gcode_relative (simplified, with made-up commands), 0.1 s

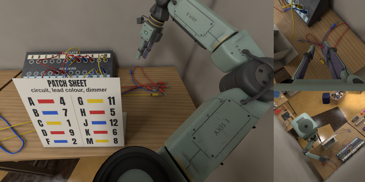R 738 -42 1047, 13 34 -93, 74 -66 -14, 28. Base. Head -2 47. Camera 236 -3 1312, 68 -2 -73, -3 -100 0

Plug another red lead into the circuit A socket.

G91 G1 X-2.8 Y-16.0 Z-11.4 A-2.5 B2.9 C-3.8 S28.0
